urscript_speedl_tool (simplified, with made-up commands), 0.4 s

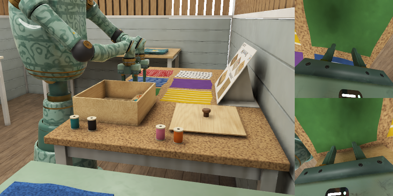R -90 346 1345, 1 100 -1, 97 -2 -25, 51. L -47 348 1519, 0 100 0, -97 0 25, 51. Base. Camera 1202, 0 29 96, 100 0 0

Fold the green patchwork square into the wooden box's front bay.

right: speedl(in_tool([0.000, 0.000, 0.005, 0.00, 0.00, 0.00]), a=5)
right: rq_move(138)
left: speedl(in_tool([-0.001, 0.001, 0.003, 0.00, 0.00, 0.00]), a=5)
left: rq_move(138)
set_base([0.000, 0.000, 0.000])
